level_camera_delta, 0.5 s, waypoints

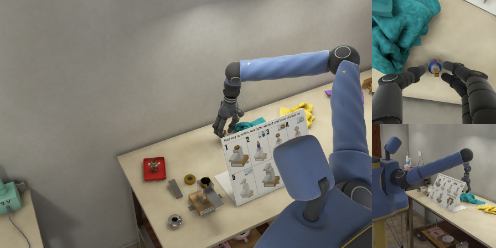R 167 1254 1435, -8 99 -7, -76 -10 -64, 37, tips 0 -31 177, 15 29 178, -15 29 178. Camera 1316, -1 64 77, 100 2 0

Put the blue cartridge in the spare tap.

R500502500501501500483t500509500i500490500m500491500
